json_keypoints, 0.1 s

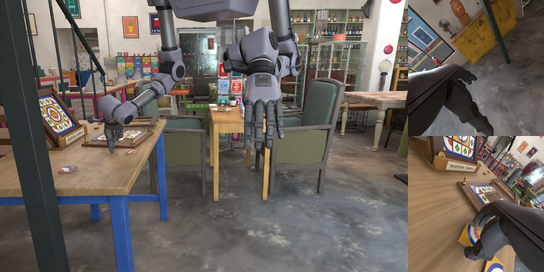R 189 -419 808, 0 0 -100, -51 -86 0, 57, tips 15 11 124, 24 82 125, 5 83 125, -11 40 66, -27 38 59. L 280 320 1005, 0 0 -100, -86 -50 0, 96, tips 15 12 123, 26 -105 124, 5 -106 125, -16 -106 122, -40 -102 103. Base. Camera 783 589 1162, -75 -61 -27, -63 78 -1
{"right": {"points": [188.8, -418.5, 927.9, 208.5, -385.9, 807.8, 168.9, -452.0, 808.1], "thumb": [15.0, 10.9, 124.5], "index": [23.7, 82.4, 125.3], "middle": [5.0, 83.3, 125.2], "ring": [-11.3, 39.9, 65.6], "little": [-27.1, 37.7, 59.3]}, "left": {"points": [279.7, 320.1, 1125.0, 229.6, 290.7, 1005.1, 329.9, 349.1, 1005.0], "thumb": [15.0, 12.0, 123.1], "index": [25.9, -105.5, 124.4], "middle": [5.0, -106.2, 125.3], "ring": [-16.1, -106.3, 121.7], "little": [-39.7, -102.0, 103.2]}, "base": [0.0, 0.0, 0.000]}

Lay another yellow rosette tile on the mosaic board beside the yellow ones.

{"right": {"points": [188.8, -418.4, 919.9, 206.9, -388.9, 799.8, 170.6, -448.9, 800.0], "thumb": [15.0, 15.9, 124.5], "index": [23.2, 76.9, 125.3], "middle": [5.0, 78.3, 125.2], "ring": [-11.5, 40.0, 65.2], "little": [-27.1, 37.7, 59.4]}, "left": {"points": [279.7, 320.2, 1125.0, 229.6, 290.8, 1005.1, 329.9, 349.1, 1005.0], "index": [25.9, -105.4, 124.4]}, "base": [-0.1, 0.0, 0.000]}
